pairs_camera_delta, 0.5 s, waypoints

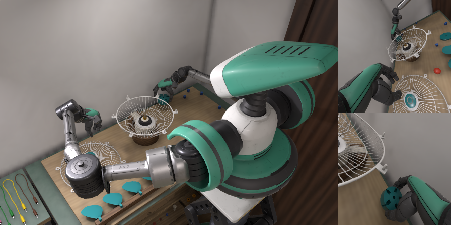R -31 -78 1682, -5 75 66, -93 -27 24, 61, tips 15 9 124, 24 85 125, 6 85 125, -10 42 56, -22 42 51. L -313 76 1287, -4 75 66, -35 61 -71, 26, tips 15 -26 124, 24 -67 125, 6 -67 125, -10 -40 66, -21 -39 59. Base. Camera 1159, 4 -74 -67

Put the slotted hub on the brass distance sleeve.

R: position x=+1 y=-73 z=-78 rotation rx=+0.4 ry=-4.3 rz=-3.8 grip=-15 thumb thumb_x=+1 thumb_y=+24 thumb_z=-3 index index_x=-1 index_y=-12 index_z=-1 middle middle_x=+0 middle_y=-12 middle_z=-2 ring ring_x=+0 ring_y=+0 ring_z=+0 little little_x=+0 little_y=+0 little_z=+0 | L: position x=+0 y=+0 z=+0 grip=+1 thumb thumb_x=+0 thumb_y=+0 thumb_z=+0 middle middle_x=+0 middle_y=+0 middle_z=+0 ring ring_x=+0 ring_y=+0 ring_z=+0 little little_x=+0 little_y=+0 little_z=-1 | base forward=+0 left=+0 turn_left=+0.0
